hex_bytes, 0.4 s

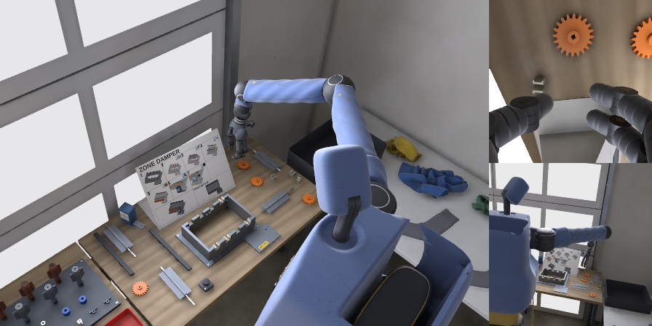R 40 1610 1620, -11 99 -7, 49 -1 -87, 35, tips 0 -29 176, 15 28 178, -15 28 178. Base. Camera 1736, 4 72 69, 100 -5 0

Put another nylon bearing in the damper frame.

7245BFACE80A7F6866C4B8008008008008008008008008008008007FD
